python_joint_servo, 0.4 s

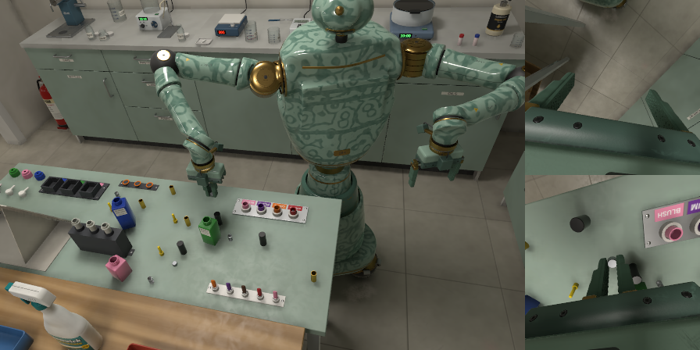R joints 46 112 -65 131 107 -73 65, 261 -469 80, -1 -1 -100, 35 93 -1, 14. L joints 97 51 -91 124 123 -108 108, 399 198 132, 0 0 -100, 0 100 0, 110. Torso joints 322. Base. Camera 1125 -323 952, -72 2 -69, 12 99 -9
right.servo_j([0.805, 1.946, -1.130, 2.279, 1.871, -1.268, 1.136])
right.gripper.move(0.014)
left.servo_j([1.691, 0.888, -1.593, 2.163, 2.147, -1.881, 1.877])
left.gripper.move(0.110)
torso.move(0.322)
base.move(0.000, 0.000, 0.000)

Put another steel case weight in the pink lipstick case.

right.servo_j([0.717, 1.691, -0.932, 2.409, 1.817, -1.513, 1.587])
right.gripper.move(0.000)
left.servo_j([1.691, 0.888, -1.593, 2.164, 2.147, -1.881, 1.877])
